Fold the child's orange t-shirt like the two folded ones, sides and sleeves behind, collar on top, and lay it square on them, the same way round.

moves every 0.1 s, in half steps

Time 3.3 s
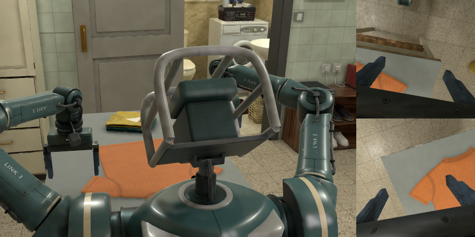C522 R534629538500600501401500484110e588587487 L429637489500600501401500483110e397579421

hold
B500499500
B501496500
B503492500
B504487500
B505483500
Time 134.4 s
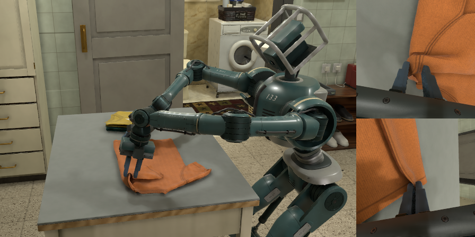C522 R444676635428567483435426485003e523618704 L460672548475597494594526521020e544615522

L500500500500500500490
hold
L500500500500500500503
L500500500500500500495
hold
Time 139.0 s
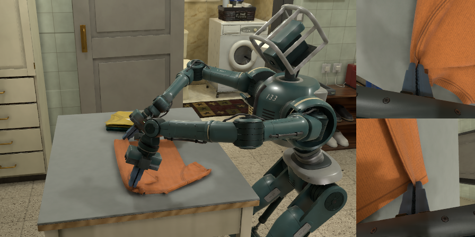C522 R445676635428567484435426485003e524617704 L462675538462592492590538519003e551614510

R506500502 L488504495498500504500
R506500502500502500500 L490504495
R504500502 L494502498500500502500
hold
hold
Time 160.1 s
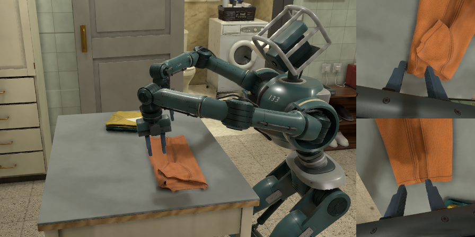C522 R491655635514599503403514482036e529600693 L484655558511599502598489518037e545605522

hold
B499502498
hold
B500502498
B500503498
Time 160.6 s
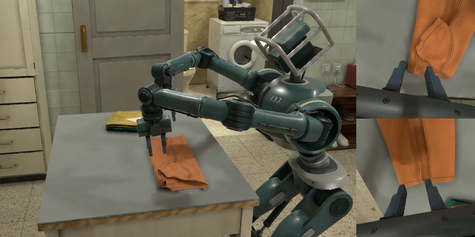C522 R492655634514599503402514483036e531600692 L484655557511599502598489517037e544605520

B499504497
B498505496
B498506495
B499507494
B499508494
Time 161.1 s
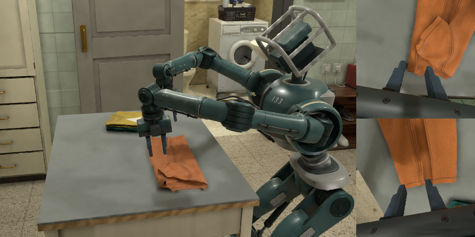C522 R494655633514599502402514485036e533600691 L484655557511599502598489515037e544605519

B498508493
B498509493
B498509493
B498510492
B497510492
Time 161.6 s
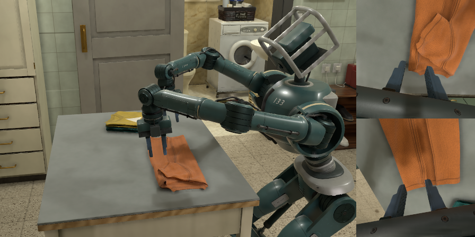C522 R496655632514599502402514487036e537600688 L484655556511599502599489512037e543605516

B497510492
B498511492
B498511491
B498511491
B497511491
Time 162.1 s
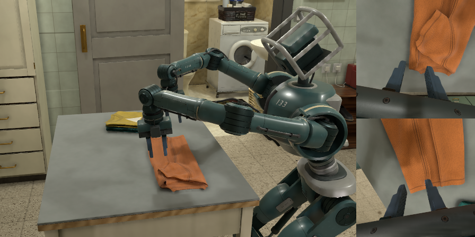C522 R499655630514599502401514490036e541600685 L485655554511599501599489509037e543605513

B497511491
B498510491
B498510492
B498510492
B498510492
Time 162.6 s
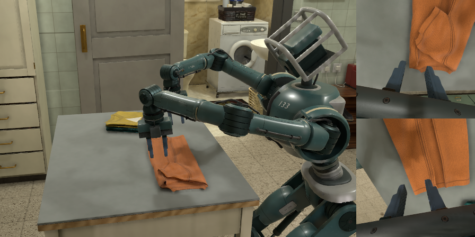C522 R501655629514599501401514493036e546600682 L485655553511599501599489506037e542605510

B498509493
B498508493
B498508494
B498508494
B498507495
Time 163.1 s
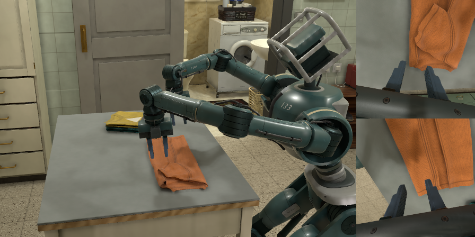C522 R504655627514599501401514496036e549600680 L486655552511599501599489504037e541605508

B499505495
B499504496
B499504497
B499503498
B500502498
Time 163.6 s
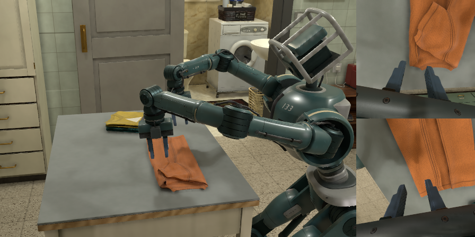C522 R505655627514599501401514497036e551600679 L486655552511599500599489502037e541605507

hold
hold
hold
hold
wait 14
R513500459500484500500 L500500494500484500500
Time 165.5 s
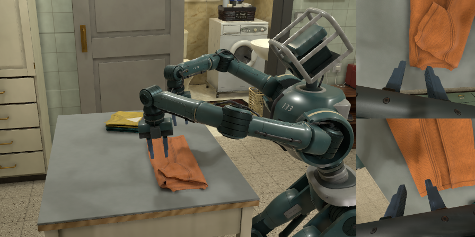C522 R505655626514599501401514497036e551600678 L486655552511599500599489503037e540605507

R525500415500470502500 L503500488500470500500
R532500396500462502500 L503500484500462500500
R532500400500462502500 L503502486500462500500
R530502406500462500500e478490435 L501502488500462502500
R526502409500462500500 L503502486502462502500
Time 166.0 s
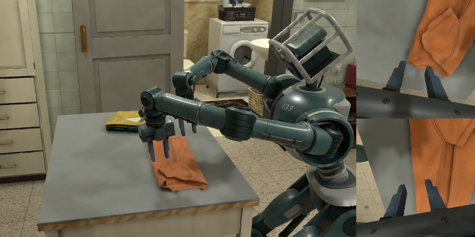C522 R513655601512599506408513464036e545598664 L486655548509600504593490536037e542604502

R523502413498462502500 L503502486502462500500
R523502415498462502500 L503502488500462500500
R523502419500464502500 L501502490500462500500
R521502423500464502500 L501502488500462500500
R518504429500462502500 L501502488500462500500
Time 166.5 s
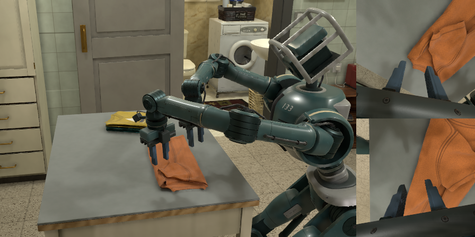C522 R519655579508599509425512435036e541598646 L487656545507599508575490566037e544604497

R516504433498462502500 L501502490500464502500
R516502437498462502500 L502504492500464502500
R514502441500464502500e503500444 L500504492502462500500
R511504445500464502500e505498446 L500504492502462500500
R511504449500462502503 L500504492500462500500
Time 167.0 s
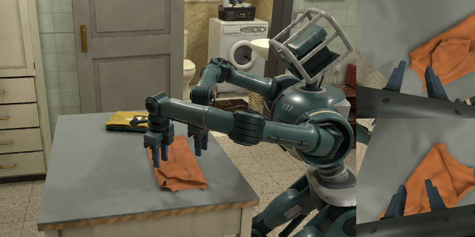C522 R522656563503599511451511413036e541599631 L487657543502599510548490587037e546603493

R509504454498462502500 L500504494500462500500
R509504458498462500500 L500506494500462500500
R506504464500462500500 L500506494500464500500e508490493
R504504468500464502500 L500506496500464500500
R504508474500468500500 L502506496502468500500
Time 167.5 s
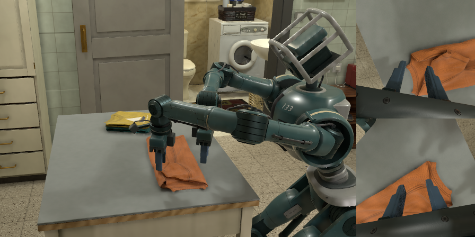C522 R524657553498599510483510402039e542601621 L487658541499599510517490598037e548601490

R503510476502474498500 L502510496502474498500
R501516478502476498500 L504514496502476498500
R501518478502476498500 L506518498502476498500
R499522482502478498500 L508520498502476498500
R497524484502478498500 L508522498504476496500
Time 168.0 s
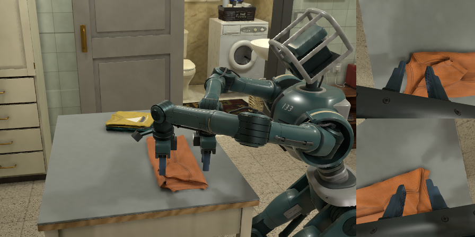C522 R524662548498599512505512401039e543605615 L488662541498599512494488599037e549602488

R495526488502476498500 L508524500504478496500
R496524492502478498500 L506522502502478498500
R498516498502486498500 L506514500500486498500
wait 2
R500500500
R500502500 L500502502
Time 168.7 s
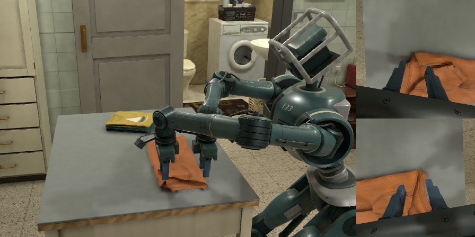C522 R523666547498599514518514403039e543608612 L490666541498599513482486597037e549603486

R500514498 L500514506
R502528498500500500504 L500528508
R504536498 L499536510
R504534498 L497532510
R502528500 L500528508
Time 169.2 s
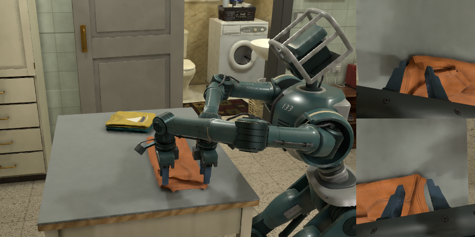C522 R524673546498599514518514403043e542611612 L489672543498599513482486597037e548606487

R502522500 L500522504
R502518498 L500518502
R500516500500500500503 L500516500
R500514500 L500516500
R500512500 L500514500
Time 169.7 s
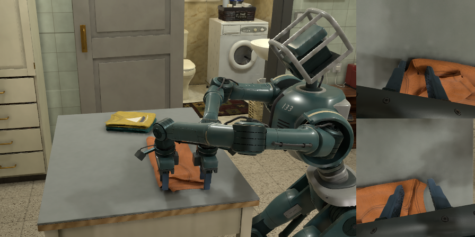C522 R524678546498599514518514403046e542614611 L489678543498599513482486597037e547608488

R500510500 L500512500
R500510500 L500510500
R500508500 L500510500
R500508500 L500508500
L500506500
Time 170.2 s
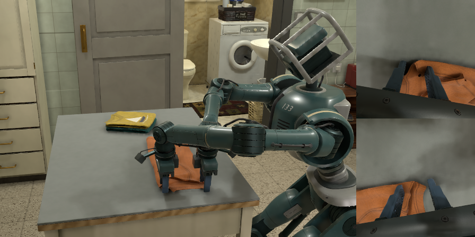C522 R524679546497599513518514403046e542615611 L489680543497599513482486597037e547609488

R500508500 L500506500
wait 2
R500506502502500500493 L500506502502500500496
R498506504502500500487 L500506504502500500491
R498506506 L500504506
R497506512502500498490 L500504508500500498490
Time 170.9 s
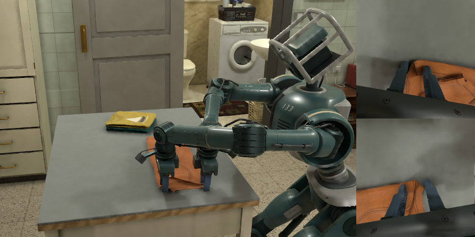C522 R524680546497599513518513403033e541615612 L489680543497599514482486597029e547610488

R497504514502500500490 L499504510500500498490
R497504512502500500490 L498502506500500500495
R497504510 L500502504
R500502506502500500490 L500502504500500500494
R500502508502500500490 L498502506
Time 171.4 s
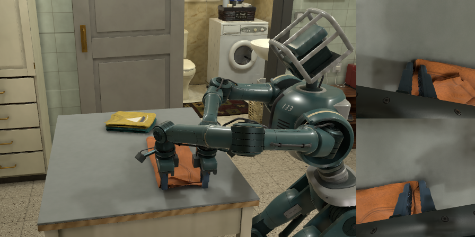C522 R524680548497599513518514403012e541614614 L489680545497599514482486597010e546610489

R500504506500500498494 L498502506500500500495
R498504508500500498495 L498502506500500500495
R500504506 L498504504
R500504506 L498506502
R498504508 L498504502
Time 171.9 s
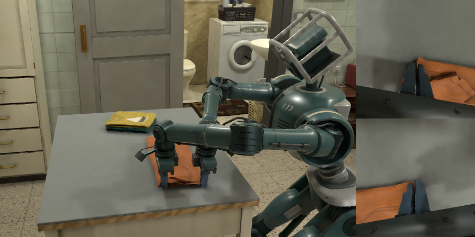C522 R524680550497599513518514403004e540614615 L489680546497599514482486597004e545610490

R498504506500500500490
L496504502500500500490
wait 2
L498504500
hold
R500502502
R500498502 L498498500
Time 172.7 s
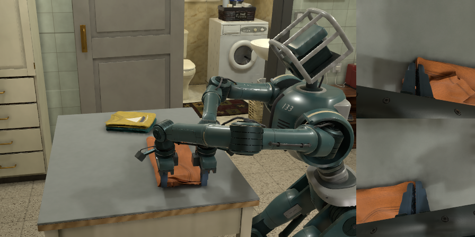C522 R524680550497599513518514403004e540614616 L489680547498599514482486597004e545610490

R500494502 L498494500
R500488502 L498488500
R500482502 L498482500
R500480502 L498480502e502484504
R498478502 L498478502
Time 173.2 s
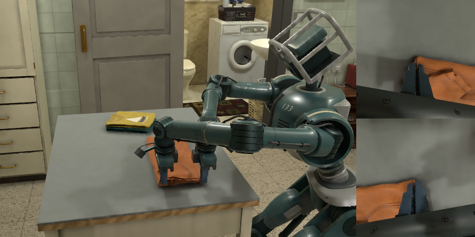C522 R523676551497599513518514403004e540612616 L489676547498599514482486597004e546608490

R498474504498500500500 L498474504498500500500
R500472504494502498500 L500472504494500500500
R500468508492500498500 L500468508492500498500
R497464510494500498500 L497464510492500498500
R497460514494500500500 L497462512492500500500
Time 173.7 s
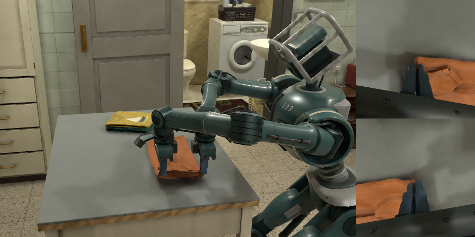C522 R523668552498600509518509402004e540608621 L488669549499600509482491598004e545603494

R497460514494500500500 L497460514492502500500
R497460516492500498500 L497460516494500500500
R497462516492500498500 L497464516494500498500
R497466518492500498500 L495468516492500498500
R497466518492500498500e502480532 L495470518490500497500
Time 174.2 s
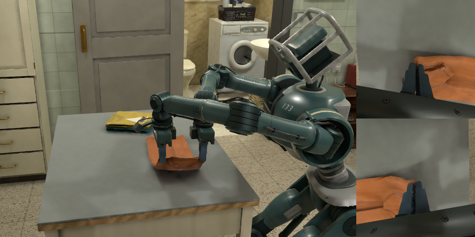C522 R522658556500600502518502402004e539604628 L488659553500600503482497598004e544599501

R497468520490500497500 L497470518490500499500
R497468520490500499500 L497470518490500499500
R497470522490500497500 L495470522490500499500
R495470524492500498500 L495472524490500497500
R494470526492500498500 L495472524490500497500
